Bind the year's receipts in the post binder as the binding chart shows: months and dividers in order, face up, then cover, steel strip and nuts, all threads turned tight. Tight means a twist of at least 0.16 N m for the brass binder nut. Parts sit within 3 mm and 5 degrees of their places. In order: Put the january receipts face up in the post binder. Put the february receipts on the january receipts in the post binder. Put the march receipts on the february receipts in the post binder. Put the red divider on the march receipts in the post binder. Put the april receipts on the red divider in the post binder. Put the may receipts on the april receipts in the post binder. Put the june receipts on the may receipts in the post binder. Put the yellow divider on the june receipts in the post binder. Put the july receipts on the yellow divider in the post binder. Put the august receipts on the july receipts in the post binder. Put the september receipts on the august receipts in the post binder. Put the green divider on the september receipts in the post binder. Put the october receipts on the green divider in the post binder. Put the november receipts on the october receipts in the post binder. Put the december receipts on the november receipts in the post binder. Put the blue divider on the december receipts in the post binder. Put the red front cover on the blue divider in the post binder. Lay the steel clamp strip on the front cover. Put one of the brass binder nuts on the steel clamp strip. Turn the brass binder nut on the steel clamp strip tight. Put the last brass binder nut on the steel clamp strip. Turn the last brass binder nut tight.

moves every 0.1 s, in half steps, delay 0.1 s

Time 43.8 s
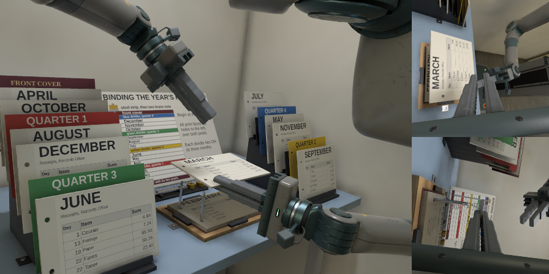C513 R510567437417493555505400495003e648577425 L506534445569572494557441442014e429468372

R501506499496500496500 L556524461508514530500
L534514475506510519500
R503498500
L504500496
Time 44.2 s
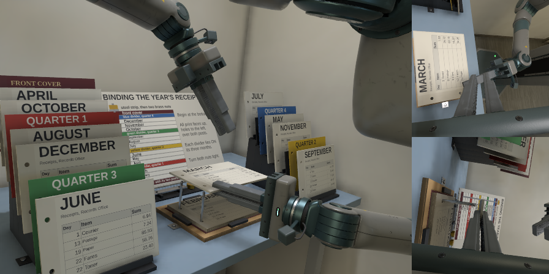C513 R510570437417500555500400500003e648577424 L515538438553584493561456434014e431462376

L503498497500500500500
hold
hold
L503498500
R501500499
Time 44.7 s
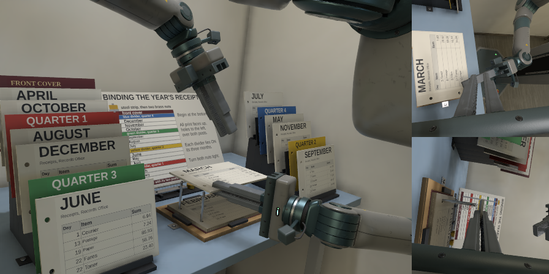C513 R510570437417500555500400500003e648577424 L515538438553584493561456434014e431462376

R501502499
R501506499 L490494498500500503500
R503506497500500500500 L466486493500500506500
R503508497 L434476489501502507500e491478457
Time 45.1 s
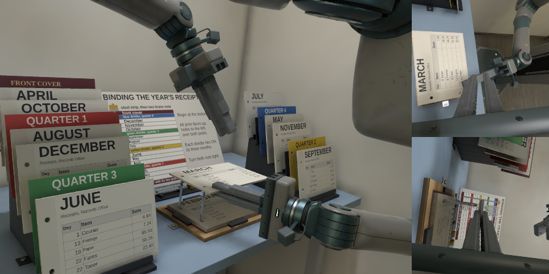C513 R510571437417500555500400500003e648577424 L513538438552585493561457434014e431461375

R501512499 L407468484501502510500
R501516499 L388464480502504511500
R503518500 L379462479502504514500
R503514500 L377464479502504514500
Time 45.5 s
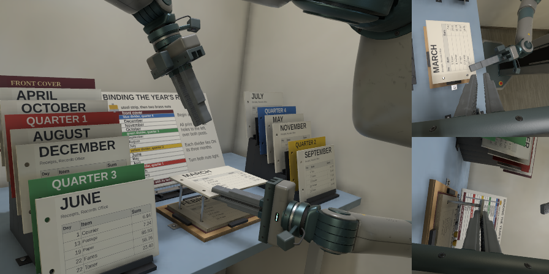C513 R510573437417501555500400500003e648578424 L498533435548588493562461432014e429458367

R503508500 L375466480501504516500e495482443
L374466479501502516500e497484449
L374468479502502514500e500482455
L374470479501502513500
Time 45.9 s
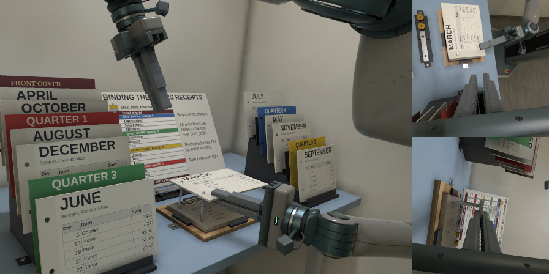C513 R510575437417501555500400500003e648577424 L476527432541591494564467431014e428455356

L374472479501504513500
L374476479501504513500
L372478480501504513500
L381484481501502513500
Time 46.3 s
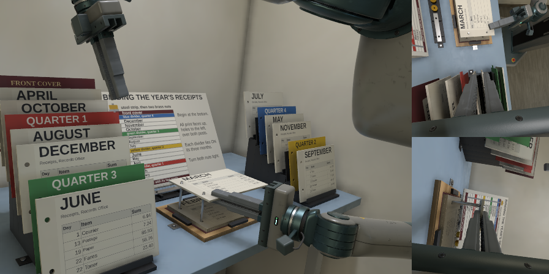C513 R510575437417501555500400501003e648577424 L454523429535594494565472429014e428454348

L398488482501502510500e501496489
L427492488500502508500
L461494492
hold
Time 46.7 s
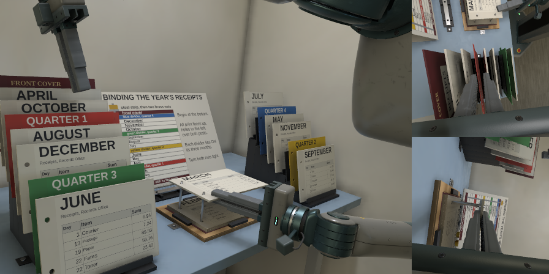C513 R510575437417501555500400500003e648577424 L437521426530595494565475429014e428454345

hold
hold
R501520499 L504512496501500501500
R501542499 L506528495
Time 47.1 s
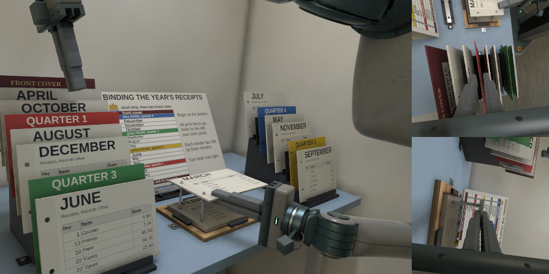C513 R510575437417501555500400501003e648577424 L436521426529595494565475429014e428454346

R501558499 L509546492
R503558500 L510554491
R503540500 L512554489
R503520500 L512550489
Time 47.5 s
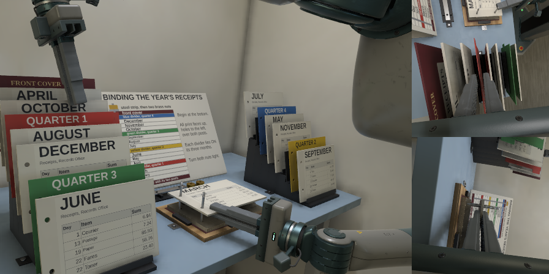C513 R510585437417500555500400500003e648577424 L437529424529596494565476428014e428457344

L512542489
L510532493
L507520496
hold
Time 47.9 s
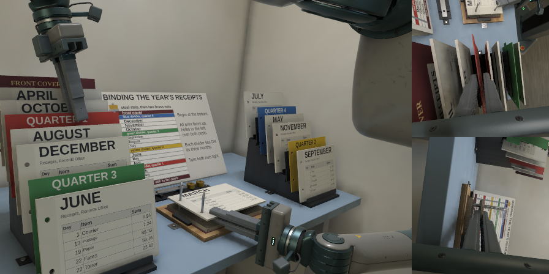C513 R510586437417501555500400501003e648577424 L439537423529596494565476428014e427460343

hold
hold
hold
R501498499500500500510 L503498497500500500486
hold
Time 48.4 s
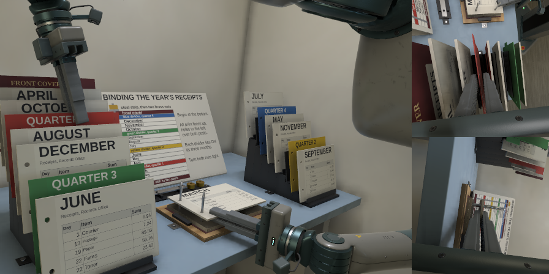C513 R510586437417501555500400501003e648577424 L439537423529596494566476428014e427461343

hold
hold
R509498498 L501488501
R519498494 L497470505
R529498490 L492442512e504470513
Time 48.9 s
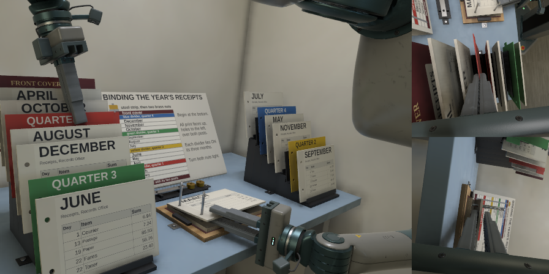C513 R510586437417501555499400501014e648577424 L439537423529596494565476428001e427461343

R537498488e525496504 L489412518
R540498488 L496394528
R542498487 L512392543
R533490489504500504500 L536414559
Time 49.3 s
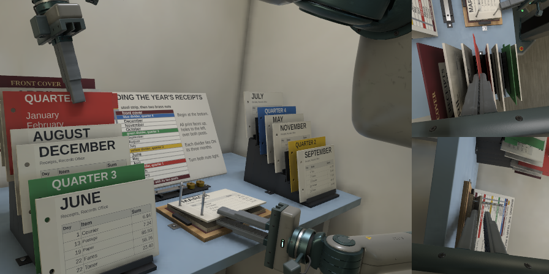C513 R515586435417501555499400501014e652577424 L437525426529596494566476428001e428455345

R520470490512500511500 L567448574
R510448491520500520500 L588476583
R506428492528500526500 L597490587
R505414490534500532500 L600494588e518480592
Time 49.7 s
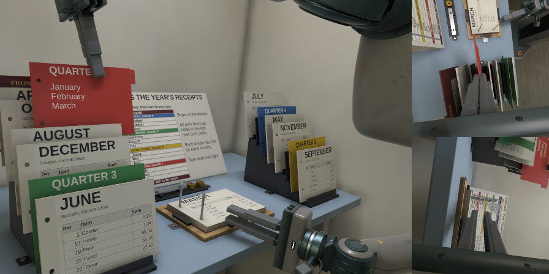C513 R520582434417494555504400495013e655576425 L445514437529596494566476428001e429449356

R505408488536500535500 L601496589
R506406486536500535500 L600496588
R508408485536500535500 L602496586
R508414485534500532500 L603500579497500497500e534492601
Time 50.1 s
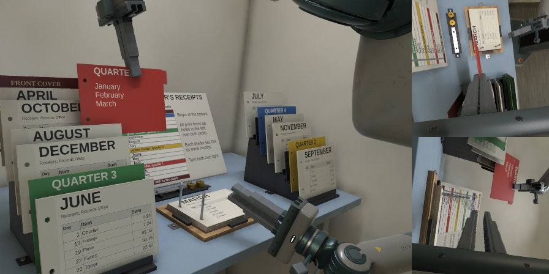C513 R520566432421465550525407473013e650576430 L464514454529596494565476428001e434446377

R506426486530500527500 L608510567489500491500e538502605
R506446489523500520500 L608522548482500483500e537518601
R503468495 L603534525474500475500e532538590
L597540510470498470500
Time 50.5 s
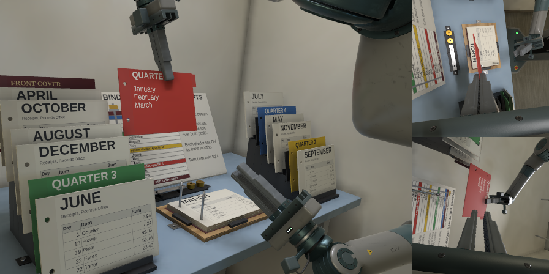C513 R521555430427447544537416459013e646576434 L480515465533594488564469430001e439446390

L595542501468498470500
L595542498468500470500
L594542499468500470500
L594542499466500468500
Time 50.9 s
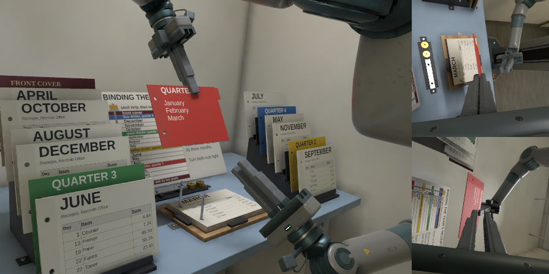C513 R521553430428445542538418457013e646576435 L496523466548583472557446438001e444455403

L591540499466500468500
R497494503 L585536499469500471500
R485486508 L572530500474500475500
R475476514 L554522500481498482500
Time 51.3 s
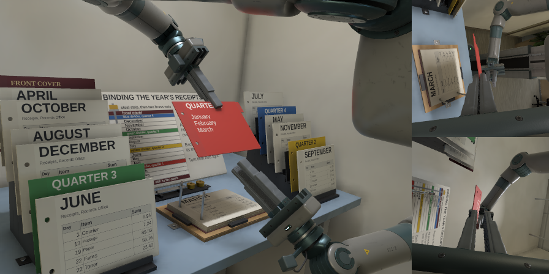C513 R521553430428445542538418458013e646576435 L511530466562566457545425451001e450468414

R469472517 Le517522519
R469474517
R475478514 L504498499
R482484510
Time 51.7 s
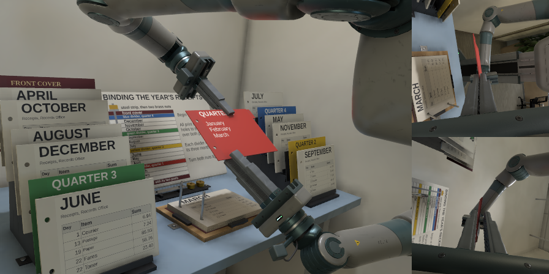C513 R516549433428444542538418457013e642576436 L517533467567557452539418458001e453474418

hold
hold
hold
hold
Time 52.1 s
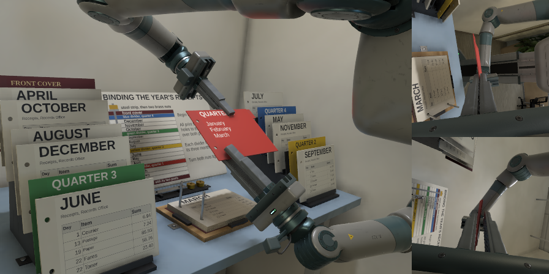C513 R513547434428444542538418457013e640575437 L518533467567557453539418458001e453474418

hold
hold
L500498497
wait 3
R501498499500500500486
hold
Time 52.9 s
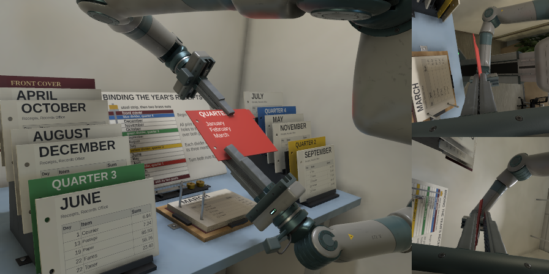C513 R513547434428445542538418458001e640575437 L518533466567557453539418458001e453474418

hold
hold
R501498499501500501500
hold
hold
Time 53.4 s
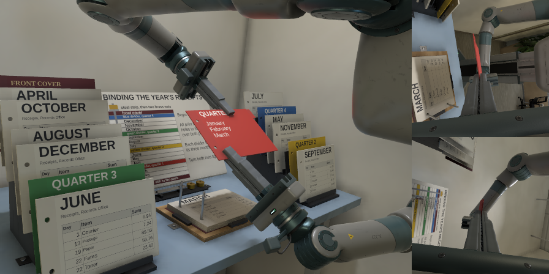C513 R513547434428444542539418458001e640575437 L518533466567556452539418458001e453474418

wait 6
L501500499500500500513
hold
hold
R500498497
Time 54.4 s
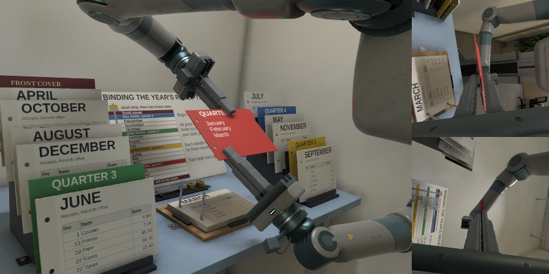C513 R513547434429444542539418458001e640575437 L517533466567556452539418458014e453474418

L491486508
L473466530
R500504500496500496500 L462456542501500501500
R500516503489500491500 L464458541504500502500
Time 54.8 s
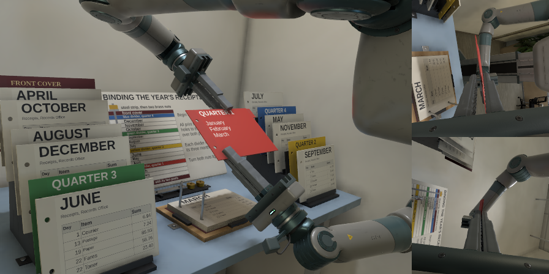C513 R513548434428445542539418458001e640576437 L514529470567557453539418458014e455472420

R497532505481500482500 L478478514511498506500
R494544508474500475500e526510469 L493500477522496513500
R493552507468500470500e529510461 L503518438532494517500
R493558507466500468500 L509528411539492519500
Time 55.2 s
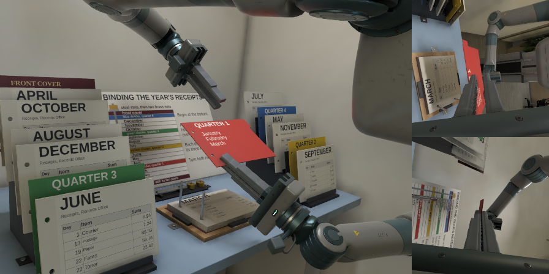C513 R512553435423458548529410468001e643576433 L511528471565563458543424452014e453470418

R494558505466500468500 L514534396539490519500e416464371
R493560507466500468500 L517536388537490518500e425468366
R495556507468500470500 L519538383536490516500
R497550505470500473500 L519538381536492516500
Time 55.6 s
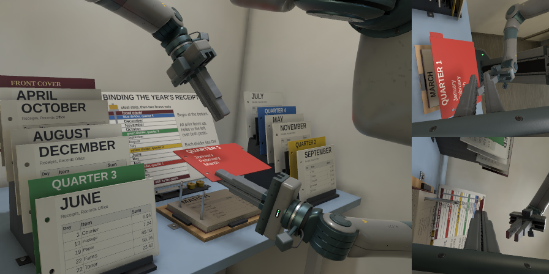C513 R511564437418483554511401487001e647577425 L513534454558578477554442440014e439463397

R499538501477500480500 L518530398529492514500
L514516434518496508500
L509506471508498503500
R503502503499500499500
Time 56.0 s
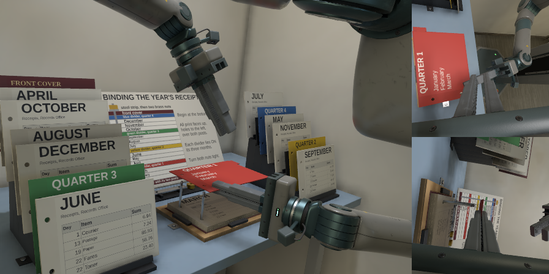C513 R510570437417499555501400499001e649577420 L515538438553584493561456434014e431461378

hold
L503498497
hold
R501500499500500500500
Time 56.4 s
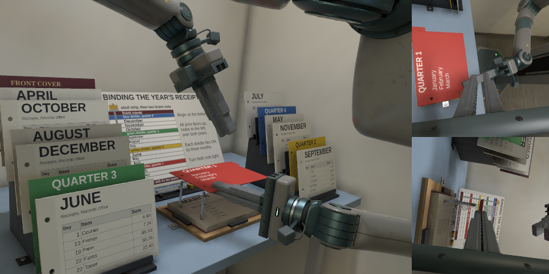C513 R510570437417500555500400500001e649577420 L515539438553584493561456434014e431461377

R501504499499500499500 L500496500
R503508500 L482490500500500503500
R503508500 L455480500500502506500
R503510500 L424468499502502509500e492474459
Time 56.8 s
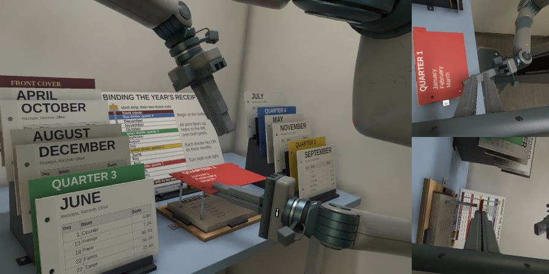C513 R510571437417501555499400501001e649577420 L513538438552585493561457434014e431461376

R501514499 L398458497501502510500
R501518499 L384452497502502511500
R501518499 L378452499501504513500
R501514499 L378452499501504513500
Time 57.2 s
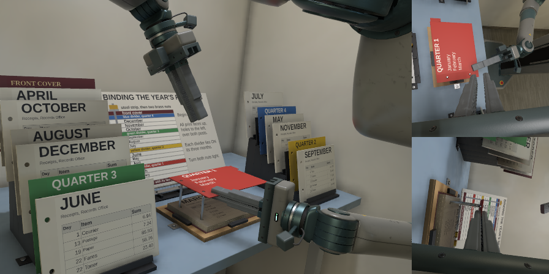C513 R510574437417501555500400500001e649578420 L496531438548588493562461432014e430456368

L377454498501504513500
L375454499501502513500e499480469
L374456497501502513500e500478473
L375458499501502513500e501480480
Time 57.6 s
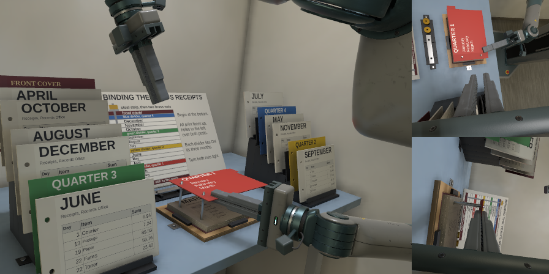C513 R510575437417501555500400501001e649578420 L474524438542591493564466431014e429454360

R503498500500500500500 L374460497501504513500e502484487
L373462499501504513500e502488493
L373464499501502513500e503488500
L373466499502502511500e503490506
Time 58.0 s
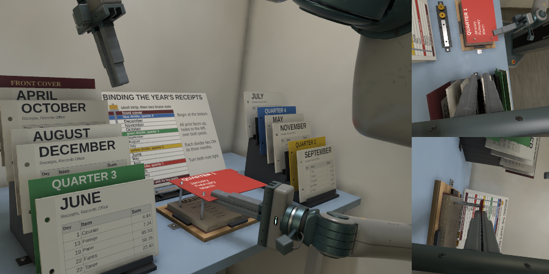C513 R510575437417501555499400501001e649578420 L452517438536593494565470430014e429451357

L374468500502502511500e504490513
L387474499501502510500
L407480498500502508500
L441488500
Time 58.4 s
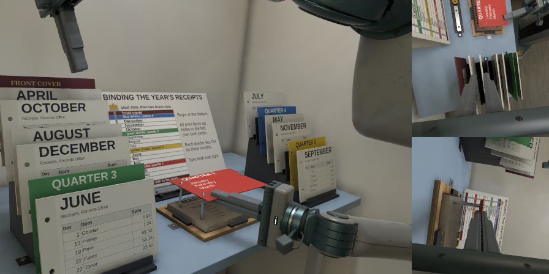C513 R510575437417501555499400501001e649578420 L431512437531595494565474429014e429449358

hold
hold
L501498499500500503500
hold
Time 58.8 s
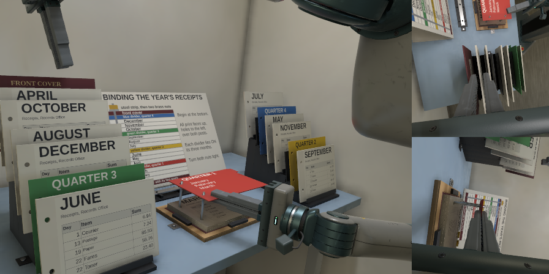C513 R510575437417501555499400501001e649578420 L425511437530595494565475428014e430449360

hold
R501518499 L506512497
R501536499 L509528495
R503550500 L512544492
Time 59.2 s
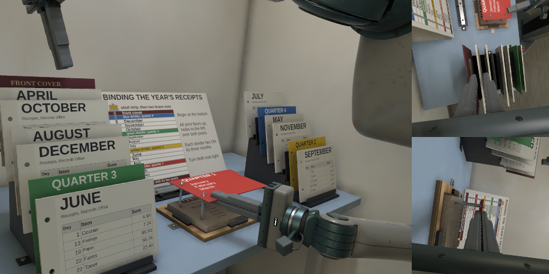C513 R510577437417501555499400501001e649578420 L426512437529596494566476429014e430449359

R503550500 L512552489501500501500
R503536500 L512554489
L512552489
L510542491
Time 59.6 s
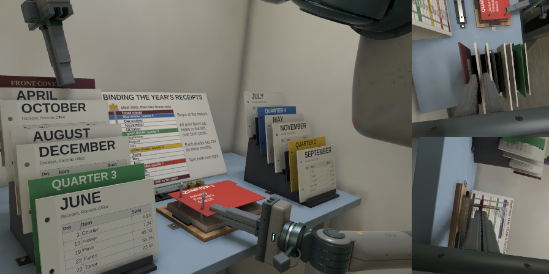C513 R510584437417501555500400501001e649578420 L427522436529596494566476428014e429453357

L510532493
L507518496
L506508497
hold
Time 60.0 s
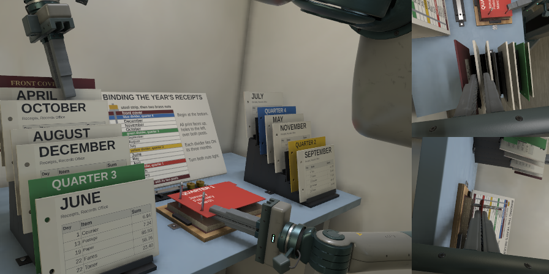C513 R510585437417501555499400501001e649578420 L428527435528596494566476428014e428456356

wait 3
R501498499
L503496500
hold
L504496502
Le501494507
hold
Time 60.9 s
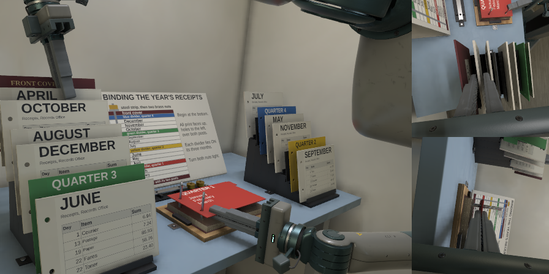C513 R510585437417501555499400501001e649578420 L428527435529596494566476428014e428456356

hold
hold
R503498500500500500513 L503498497500500500486
hold
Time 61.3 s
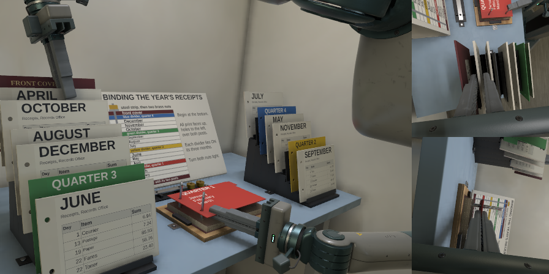C513 R510585437417501555499400501001e649577420 L428527435529596494566476428014e428455356

hold
hold
R504498499 L503494500
R513498496 L500480503
R525498491 L497458508
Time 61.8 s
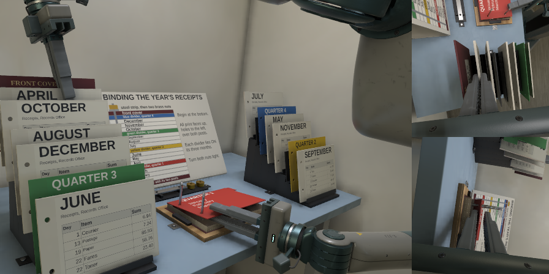C513 R510585437417501555499400501014e649577420 L428527435529596494566476428004e428455356

R533498489 L491424514
R540498488 L492398521
R540500488 L504390534
R539496487501500501500 L526400550e518450556
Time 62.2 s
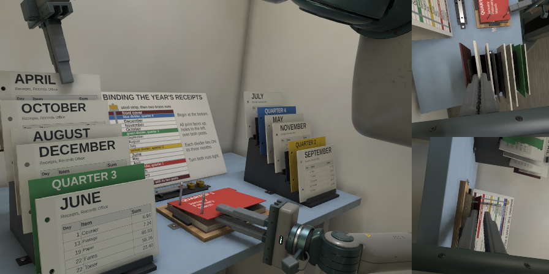C513 R515585436417501555499400501014e653577420 L427517437529596494566476428004e429452358

R528484489507500507500 L554432567
R516468491514500512500 L579462579
R507452493520500520500 L594484587
R503438492526500523500 L599492589
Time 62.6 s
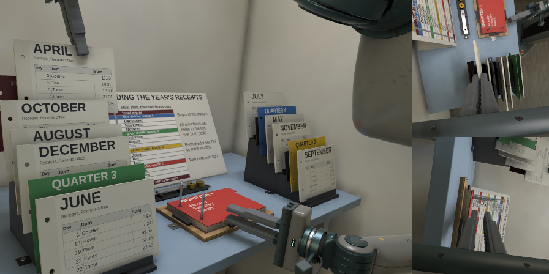C513 R520583434417497555502400498014e657576420 L433504447529596494566476429004e432445368

R502430490528500526500e478504533 L600494588e528486582
R503428489530500527500 L601496589e534484585
R503428489530500527500 L603496588
R505428488530500527500 L605498584499500499500
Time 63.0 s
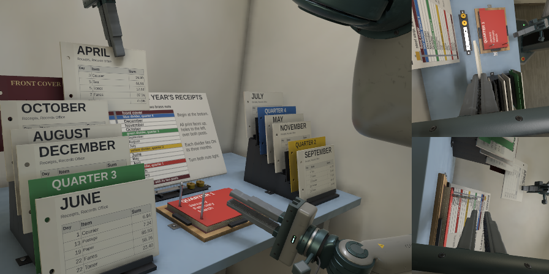C513 R520572433419477553516403482014e654576424 L450503462529596494566476428004e436442382

R506426486531498529500 L608510567493500493500
R506428486530498527500 L615526545486500488500
R506436489526500525500 L618544515478500479500
R505450490522500521500 L617556492472500474500
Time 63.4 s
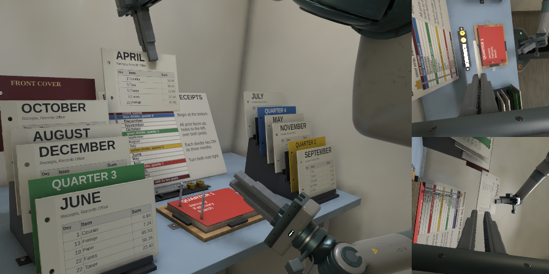C513 R520560431424456547531411466014e650576430 L468505475532594490565471429004e443443396

R503468492 L616562477468500470500e520556555
L616564474466500468500
L618564472466500468500
R504498499501500501500 L616564474466500468500
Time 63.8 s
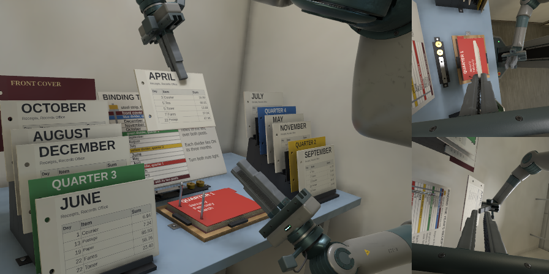C513 R521553429428445542538418458014e646576433 L490517472548583472557446438004e447454408

R503498500 L616562474466500468500
R500498500 L612560475468500470500
R491490505 L599552478470500473500
R480482510 L580542482476500479500
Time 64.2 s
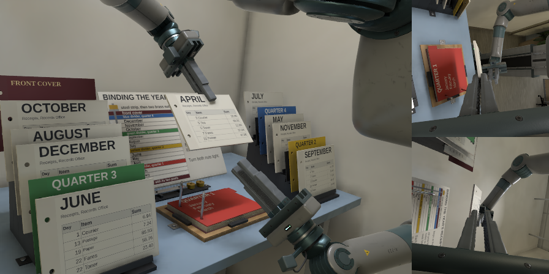C513 R521553430429444542539418457014e646576433 L507527469561568459547428449004e450465414

R472474517 L550526487485498486500
R468472518 L526512493
R472474517
R477480513
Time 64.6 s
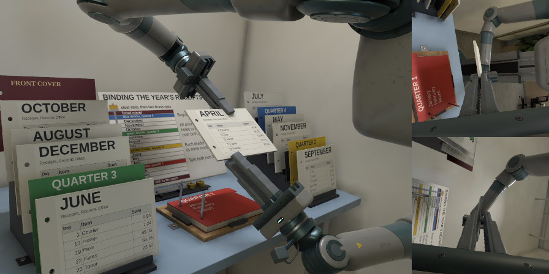C513 R517550432429444542539418458014e643577434 L518533467567557452539418457004e453474418

R487488506
hold
hold
hold
